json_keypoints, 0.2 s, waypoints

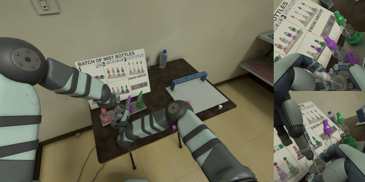R 532 117 56, 66 71 -25, 73 -68 0, 23, tips 14 21 105, 20 55 105, 4 57 105, -8 36 47. L 526 112 103, 1 1 -100, -100 2 -1, 14, tips 13 -26 104, 20 -53 105, 5 -51 105, -8 -34 54. Base. Head 0 48. Camera 133 1 661, 67 0 -75, 0 -100 0
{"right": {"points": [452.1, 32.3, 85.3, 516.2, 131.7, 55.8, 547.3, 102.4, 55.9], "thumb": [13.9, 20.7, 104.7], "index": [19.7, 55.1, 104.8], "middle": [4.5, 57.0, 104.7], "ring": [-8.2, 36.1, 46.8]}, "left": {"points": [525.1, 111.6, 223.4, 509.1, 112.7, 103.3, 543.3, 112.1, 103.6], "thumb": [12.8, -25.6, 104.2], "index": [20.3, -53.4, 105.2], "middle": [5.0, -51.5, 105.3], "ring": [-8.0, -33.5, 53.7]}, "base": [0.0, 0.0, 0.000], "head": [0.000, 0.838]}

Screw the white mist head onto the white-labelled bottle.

{"right": {"points": [451.6, 32.1, 84.3, 520.9, 126.5, 54.6, 541.2, 107.5, 54.7], "thumb": [14.9, 46.9, 95.3], "index": [18.2, 43.8, 101.1], "middle": [4.6, 45.7, 100.5], "ring": [-8.2, 35.6, 47.1]}, "left": {"points": [525.6, 111.7, 223.6, 516.0, 113.3, 103.6, 536.4, 111.7, 103.7], "thumb": [14.5, -42.9, 98.7], "index": [19.2, -45.9, 102.8], "middle": [4.4, -43.1, 102.3], "ring": [-8.0, -33.5, 51.6]}, "base": [0.0, 0.1, 0.000]}
